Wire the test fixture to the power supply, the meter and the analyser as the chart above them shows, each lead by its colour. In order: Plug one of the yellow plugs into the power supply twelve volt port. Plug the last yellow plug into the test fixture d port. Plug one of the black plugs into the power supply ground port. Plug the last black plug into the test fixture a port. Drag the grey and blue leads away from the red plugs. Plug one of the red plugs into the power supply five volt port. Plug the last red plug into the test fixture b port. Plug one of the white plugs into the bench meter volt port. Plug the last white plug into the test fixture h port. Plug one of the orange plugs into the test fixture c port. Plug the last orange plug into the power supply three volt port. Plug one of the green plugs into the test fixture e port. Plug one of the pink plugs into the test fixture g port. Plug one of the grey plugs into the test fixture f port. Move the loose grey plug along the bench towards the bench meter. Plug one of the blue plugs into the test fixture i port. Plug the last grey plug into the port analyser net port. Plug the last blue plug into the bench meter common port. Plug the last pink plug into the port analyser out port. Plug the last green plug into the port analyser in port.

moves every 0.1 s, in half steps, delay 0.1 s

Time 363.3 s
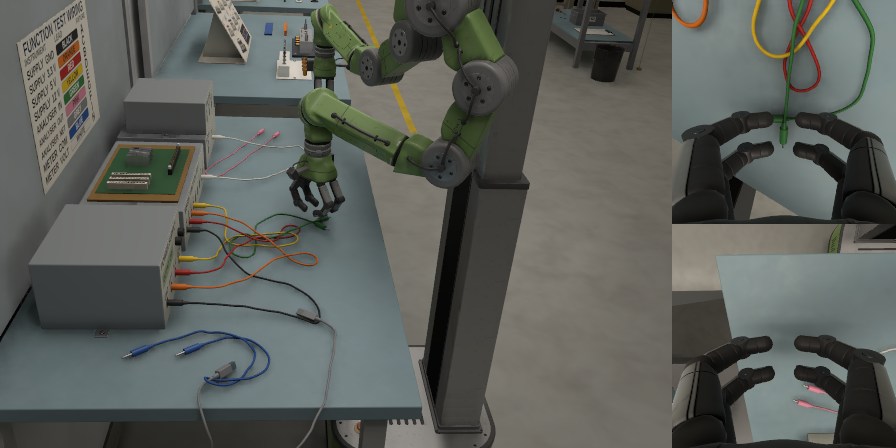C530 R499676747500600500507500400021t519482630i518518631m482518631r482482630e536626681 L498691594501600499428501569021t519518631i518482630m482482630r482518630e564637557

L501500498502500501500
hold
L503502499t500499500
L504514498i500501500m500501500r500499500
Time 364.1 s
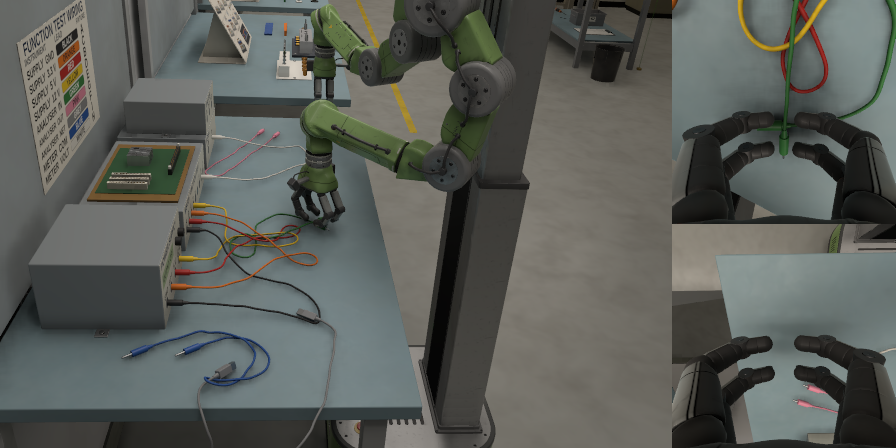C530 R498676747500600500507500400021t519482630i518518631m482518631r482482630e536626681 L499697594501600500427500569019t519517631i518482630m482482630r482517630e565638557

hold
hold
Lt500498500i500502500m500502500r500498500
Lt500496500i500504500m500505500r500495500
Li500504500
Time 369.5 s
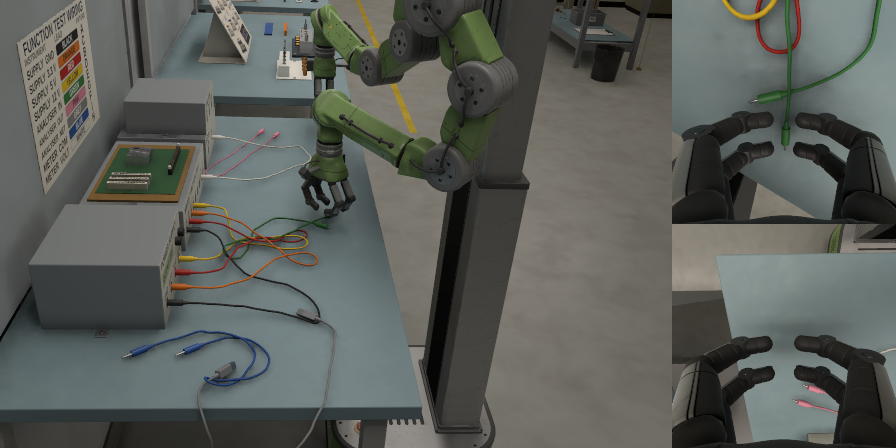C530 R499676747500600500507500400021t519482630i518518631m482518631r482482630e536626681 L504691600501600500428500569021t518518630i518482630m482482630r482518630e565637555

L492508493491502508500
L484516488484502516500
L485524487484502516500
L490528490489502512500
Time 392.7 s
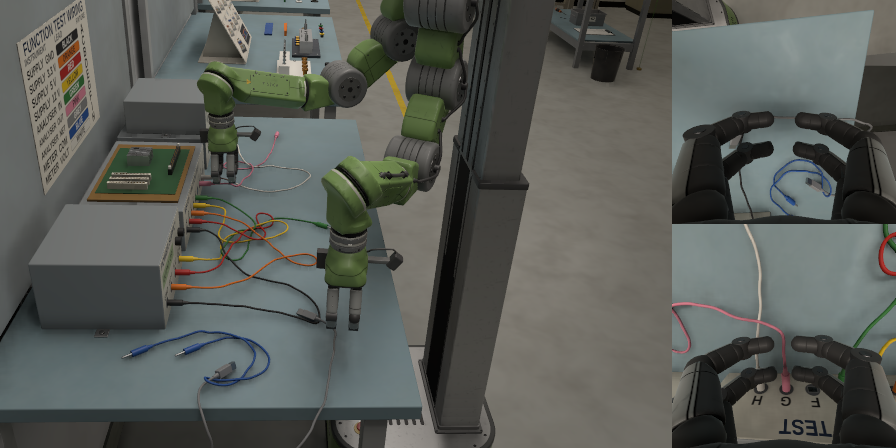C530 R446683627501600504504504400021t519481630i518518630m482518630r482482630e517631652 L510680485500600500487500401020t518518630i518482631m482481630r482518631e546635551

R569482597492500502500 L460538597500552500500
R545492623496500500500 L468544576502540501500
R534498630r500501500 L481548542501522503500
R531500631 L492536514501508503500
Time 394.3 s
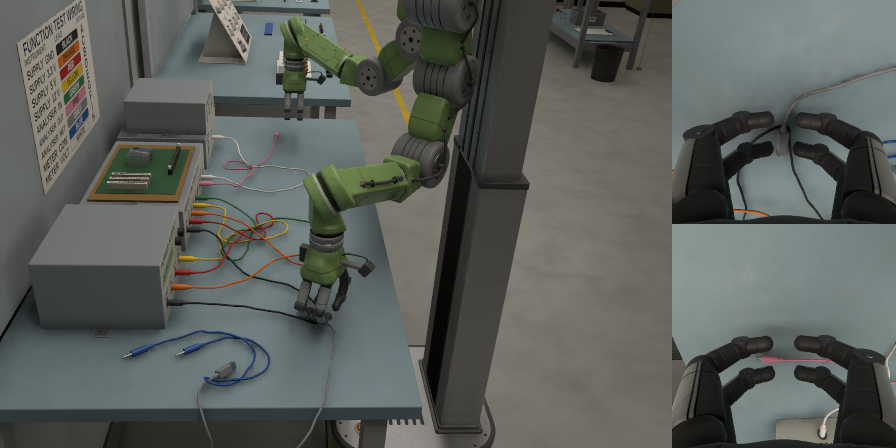C530 R481680729500600499505499400020t519482631i518518631m482518630r482482631e535629675 L504691500500600501459500409020t518518630i518482631m482481630r482518631e550639561

R589484597503496499500
R581484581
R560488560 L501500498
R536492537
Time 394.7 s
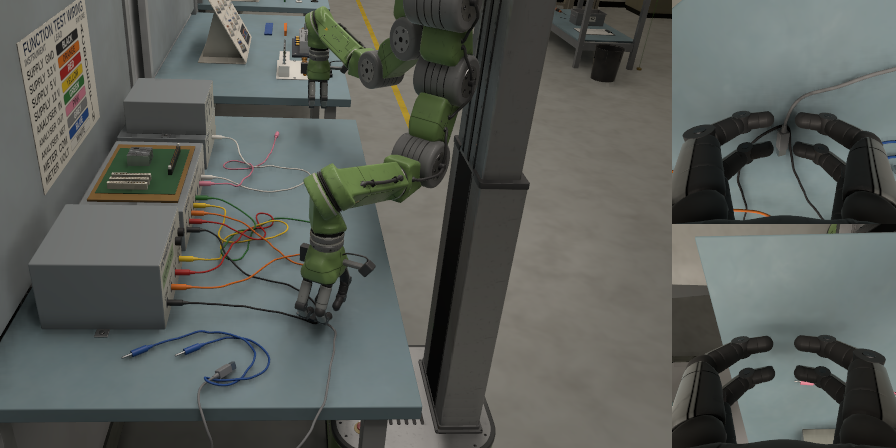C530 R497677745499600500507500400020t519482631i518518631m482518630r482482631e536627680 L504691500500600500459500409020t518518630i518482631m482481630r482518631e550639561

R517496514
hold
hold
hold
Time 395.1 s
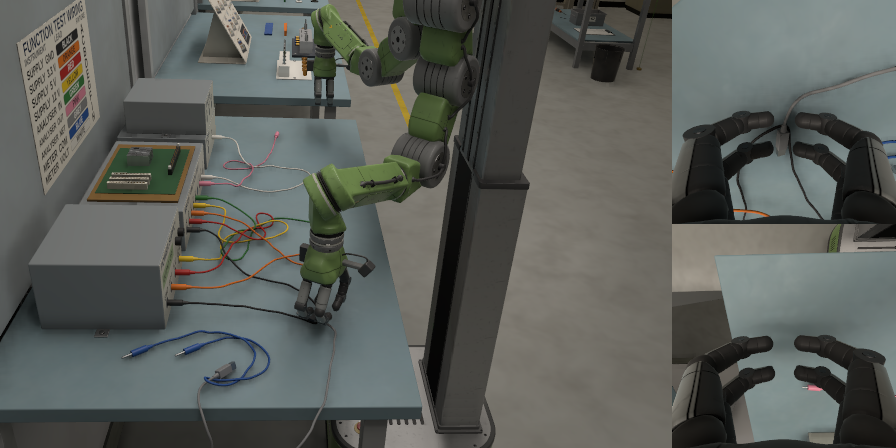C530 R499676747500600500507500400020t519482631i518518631m482518630r482482631e536626681 L504691500500600500459500409020t518518630i518482631m482481630r482518631e550639561

hold
hold
R501498498
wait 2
L500502500
R503500499 L494512503500502500500
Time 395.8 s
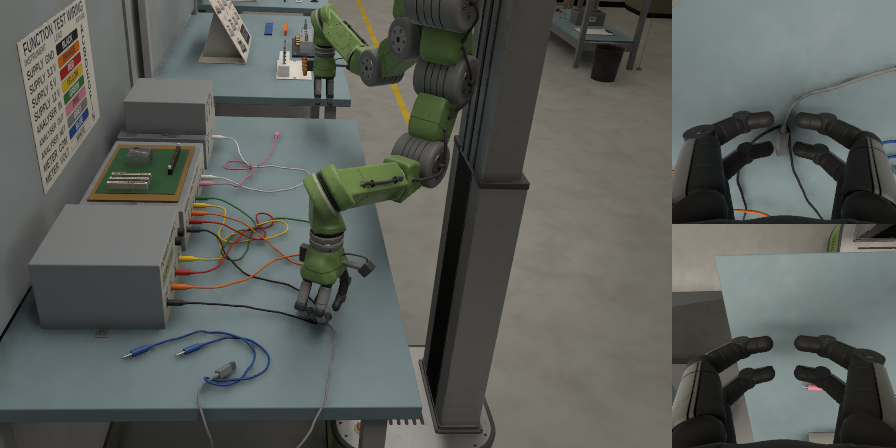C530 R498676747500600500507500400020t519482631i518518631m482518630r482482631e536626681 L504691500500600500459500409020t518518630i518482631m482481630r482518631e550639561

L488522505
L490530506500502500500
L494530503
L497520501
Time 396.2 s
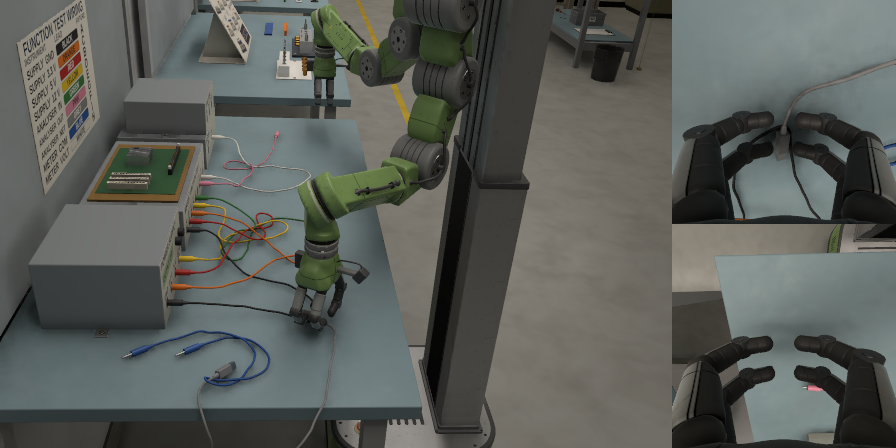C530 R499676747500600500507500400020t519482631i518518631m482518630r482482631e536626681 L501697501500600501458500409020t518518630i518482631m482481630r482518631e550640561

hold
L503500499
hold
Lt500497500i500503500m500503500r500497499
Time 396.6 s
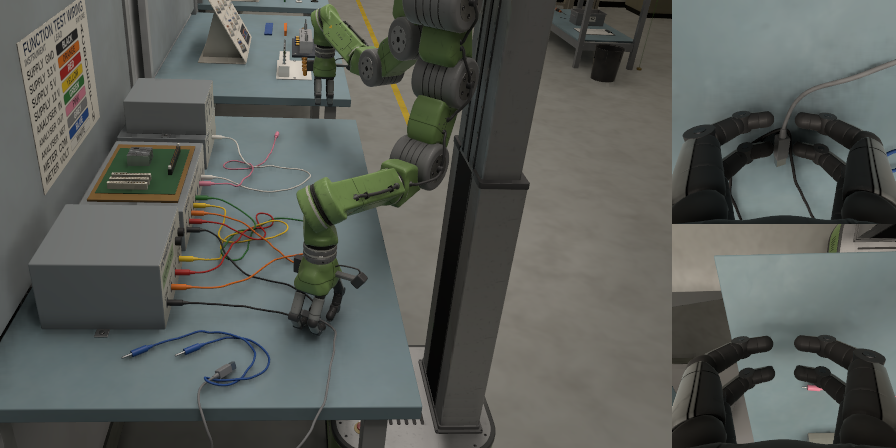C530 R499676747500600500507500400020t519482631i518518631m482518630r482482631e536626681 L501698501500600500458500409020t518518630i518482631m482481630r482518631e550640561

Lt500495500i500505500m500505500r500494499
Li500505500
Lt500497500i500505500m500505500r500495500
Lt500497500i500505500m500500499r500501500
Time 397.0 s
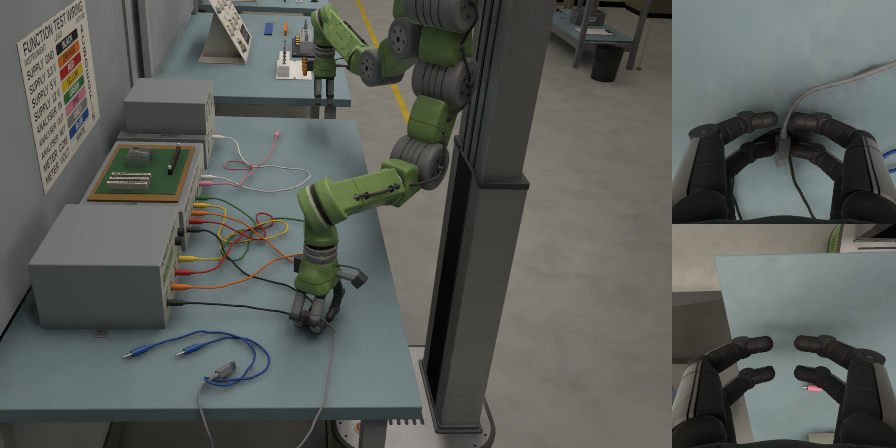C530 R499676747500600500507500400020t519482631i518518631m482518630r482482631e536626681 L501698501500600500458500409010t518513630i518487631m482484631r482514631e550640561

Lt500497500i500505500m500500499r500501500
Lt500497500i500505500
Lt500496500i500505500
Lt500496500i500505500
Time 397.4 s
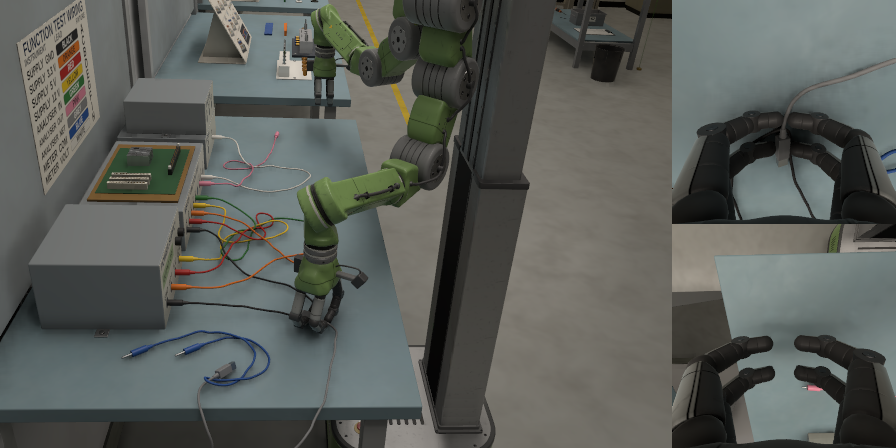C530 R499676747500600500507500400020t519482631i518518631m482518630r482482631e536626681 L501698501500600500458500409002t518510631i518492631m482484630r482515631e550640561

Lt500496500i500506500
Lt500496499i500506499
Lt500500499i500503498r500499499
Lt500491493i500514489m500513493r500486492
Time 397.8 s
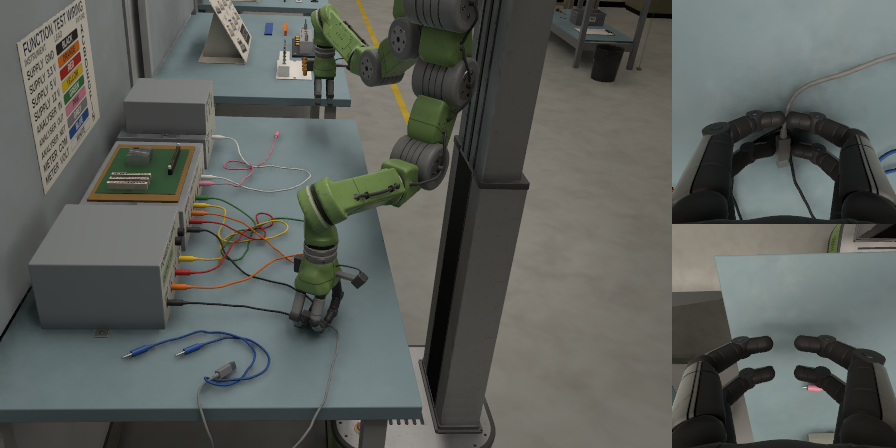C530 R499676747500600500507500400020t519482631i518518631m482518630r482482631e536626681 L501698501500600500458500409000t518509632i518494633m482484630r482515631e550640561

Lt500483486i500525478m500524484r500475483
Lt500478482i500531471m500530477r500470476
Lt500480484i500529473m500528479r500471477
Lt500482486i500528475m500527481
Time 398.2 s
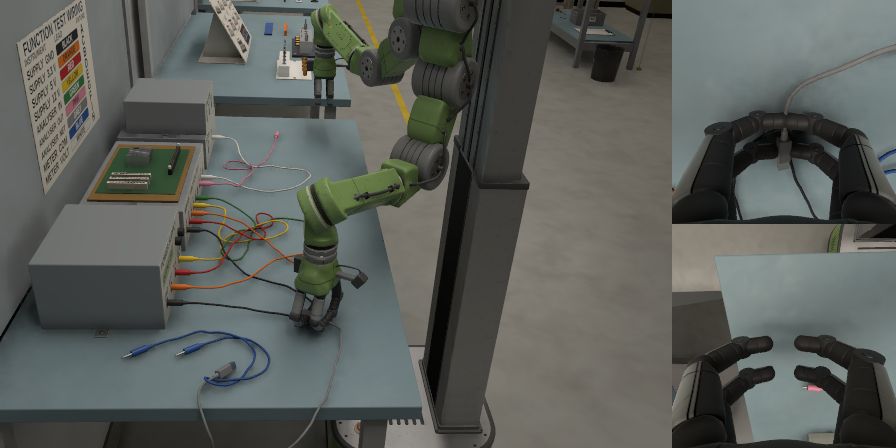C530 R499676747500600500507500400020t519482631i518518631m482518630r482482631e536626681 L501698501500600500458500409000t519506629i518497629m482489627r482513629e550640561

Lm500526482
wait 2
L503498499
L501488498
L498478492
L491476479
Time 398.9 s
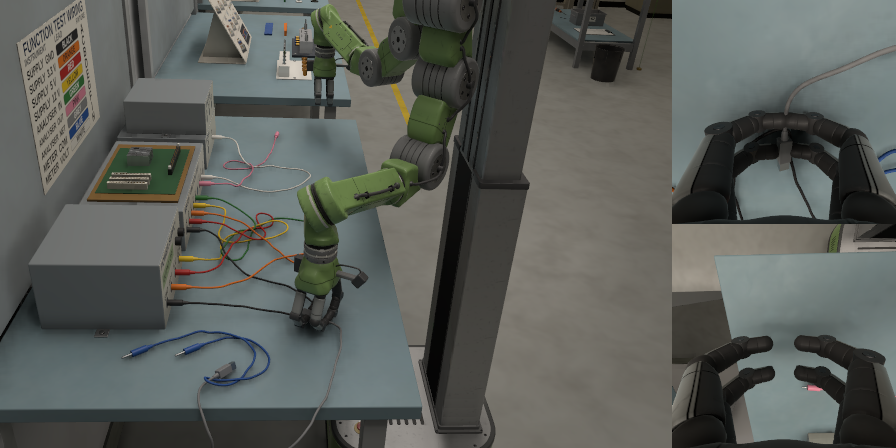C530 R499676747500600500507500400020t519482631i518518631m482518630r482482631e536626681 L501696501500600500458500409000t519506629i518497629m482489627r482513630e549640560

L487482467
L483494461
L483508461
L488518472
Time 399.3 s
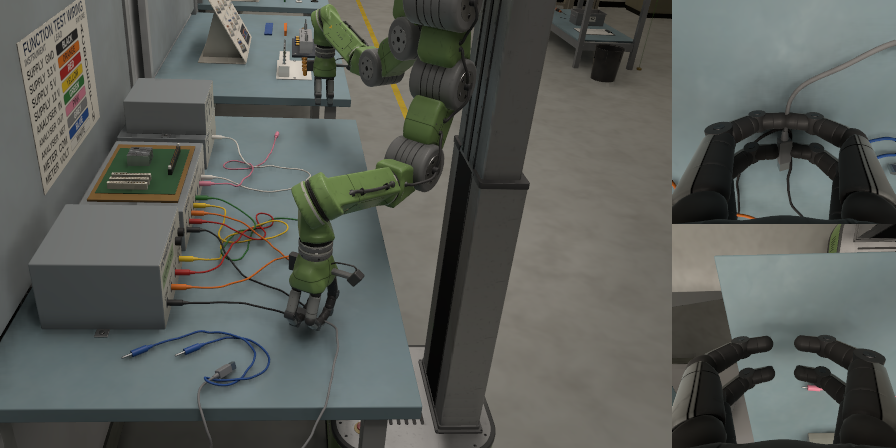C530 R499676747500600500507500400020t519482631i518518631m482518630r482482631e536626681 L498694495500600501458500409000t519506629i518497629m482489627r482513630e544639554

L495524488
L499516497
hold
L503498499
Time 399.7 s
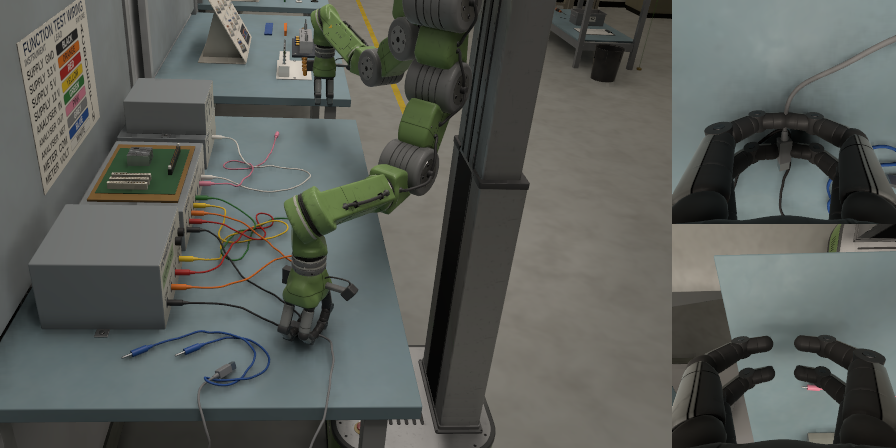C530 R499676747500600500507500400020t519482631i518518631m482518630r482482631e536626681 L497698492500600501458501409000t519506629i518497629m482488627r482513630e543639553

hold
hold
hold
Lt500484488i500525479m500524485r500473480
Lt500495495i500511491m500513494r500484490
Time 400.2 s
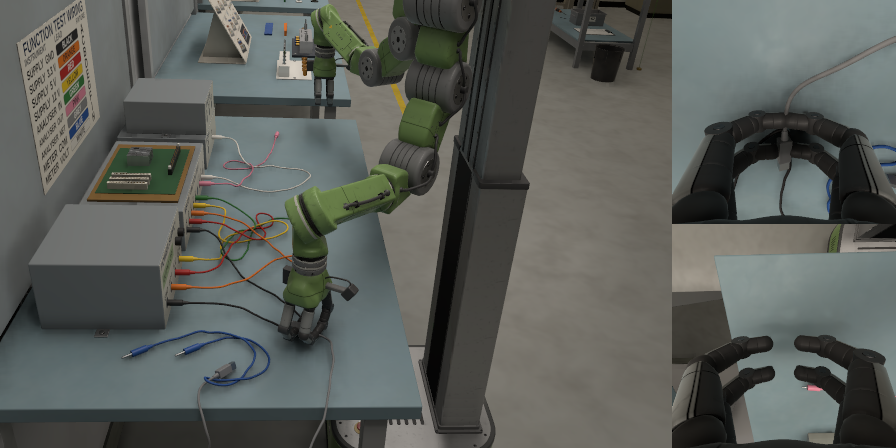C530 R499676747500600500507500400020t519482631i518518631m482518630r482482631e536626681 L497698492500600500458500409000t519506629i518497629m482488627r482513630e544639553

Lt500507501i500493500m500499502r500499499
Lt500512502i500485502m500494504r500505501
Lt500513503i500483502m500493503r500506500
Li500487501m500494502
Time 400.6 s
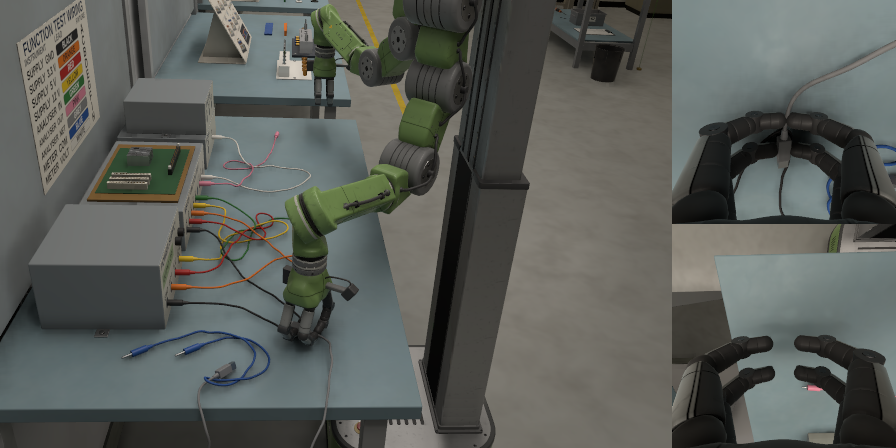C530 R499676747500600500507500400020t519482631i518518631m482518630r482482631e536626681 L497698492500600500458500409005t519512629i518491629m482486629r482514630e544639553

Lt500502500i500496500m500497500
Lm500500499r500501500
L504490500i500502500r500499500
L509476496m500501500
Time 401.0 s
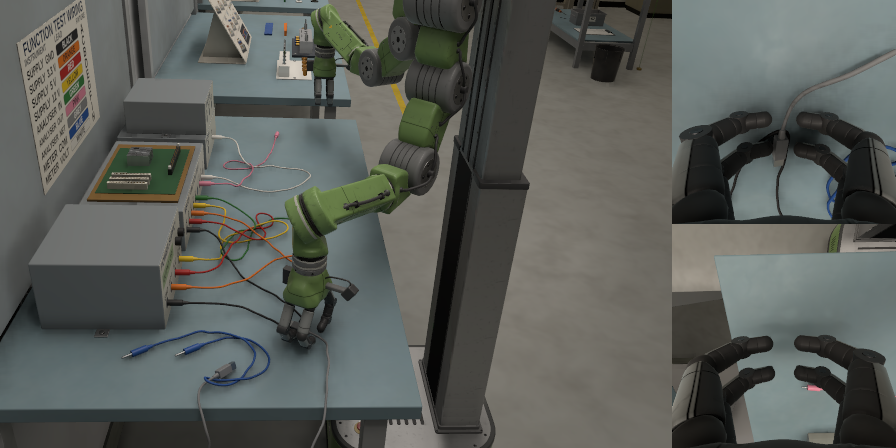C530 R499676747500600500507500400020t519482631i518518631m482518630r482482631e536626681 L497698492500600500458500409022t519519631i518481630m482481630r482519630e544639553

L518468492
L528470488
L528480488
L516490493
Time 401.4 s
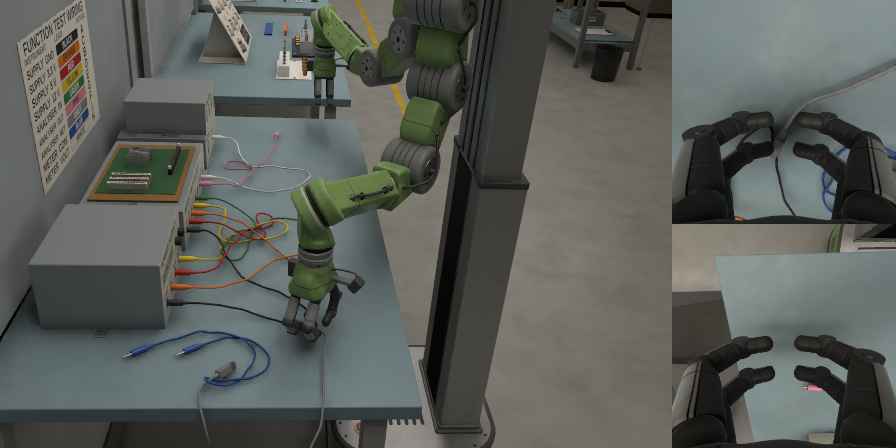C530 R499676747500600500507500400020t519482631i518518631m482518630r482482631e536626681 L501692490499600500458500409021t519519631i518482630m482482631r482518630e545638553

L505498499
hold
hold
hold
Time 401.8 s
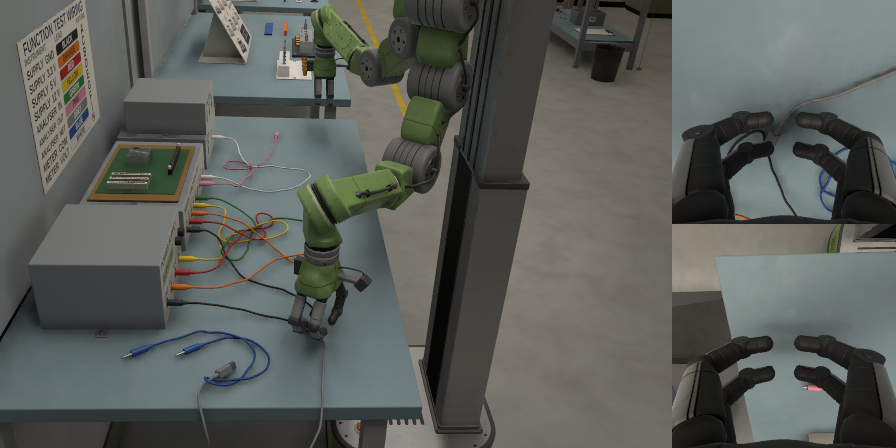C530 R499676747500600500507500400020t519482631i518518631m482518630r482482631e536626681 L502691489500600500458500409021t519519631i518482630m482482631r482518630e545638553

hold
hold
hold
L504502498504514498500t500501500i500499500m500499500r500502500
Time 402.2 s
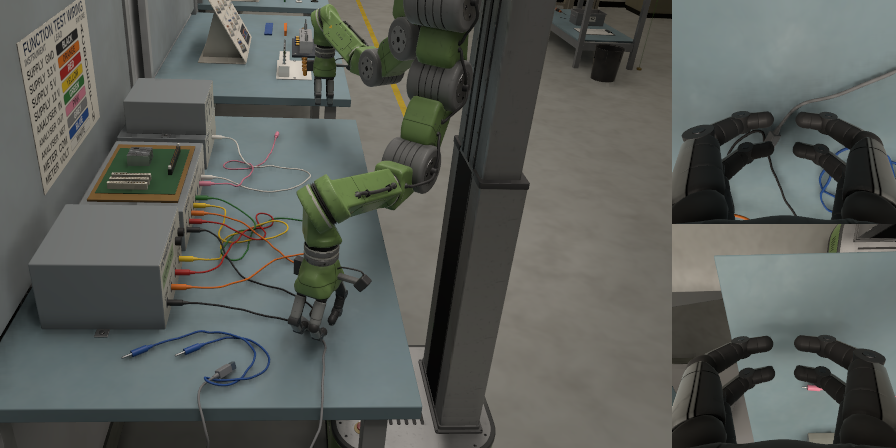C530 R499676747500600500507500400020t519482631i518518631m482518630r482482631e536626681 L502691489500600500458500409021t519519631i518482630m482482631r482518630e545638553

L504504498507530495500
L505506496511540493500
L505506496512544491500
L504506498512546491500
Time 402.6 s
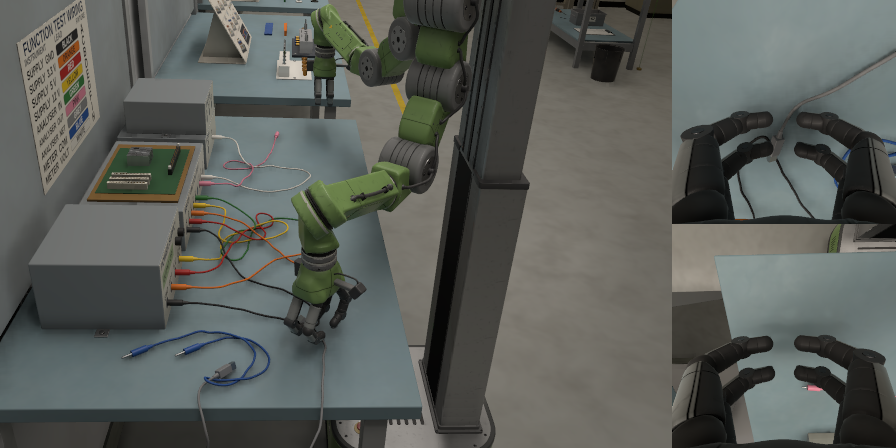C530 R499676747500600500507500400020t519482631i518518631m482518630r482482631e536626681 L503693489506600507436509424023t519520631i518481630m482481631r482520630e542636548

L503508499510544490500
L503520499507534492500
L504532500505520496500
L507528504
